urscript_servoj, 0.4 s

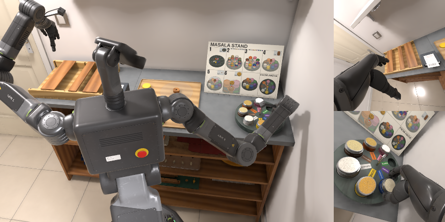R joints -24 42 74 81 58 -79 -33, 152 -747 53, 0 0 -100, 90 -44 0, 43, tips 15 18 124, 24 76 125, 7 76 125, -10 43 56, -22 42 51. L joints 112 45 -65 90 79 -102 41, 492 242 466, 1 0 -100, -100 2 -1, 96, tips 15 12 123, 21 -106 124, 4 -106 125, -13 -107 122, -28 -104 102. Torso joints 342. Base. Camera -759 -54 1053, 74 -12 -66, -20 -98 -5
servoj([-0.4263, 0.7269, 1.2873, 1.4095, 1.0087, -1.3765, -0.5705]) # right
rq_move(140) # right
set_thumb([0.015, 0.018, 0.124]) # right
set_index([0.024, 0.076, 0.125]) # right
set_middle([0.007, 0.076, 0.125]) # right
set_ring([-0.010, 0.043, 0.056]) # right
set_little([-0.022, 0.042, 0.051]) # right
servoj([1.9477, 0.7844, -1.1383, 1.5730, 1.3755, -1.7854, 0.7093]) # left
rq_move(0) # left
set_thumb([0.015, 0.012, 0.123]) # left
set_index([0.021, -0.106, 0.124]) # left
set_middle([0.004, -0.106, 0.125]) # left
set_ring([-0.013, -0.107, 0.122]) # left
set_little([-0.028, -0.104, 0.102]) # left
set_torso([0.342])
set_base([0.000, 0.000, 0.0000])

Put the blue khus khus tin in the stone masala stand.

servoj([-0.4243, 0.7252, 1.2839, 1.4068, 1.0077, -1.3726, -0.5722]) # right
set_thumb([0.015, 0.017, 0.124]) # right
set_middle([0.007, 0.077, 0.125]) # right
set_little([-0.021, 0.041, 0.052]) # right
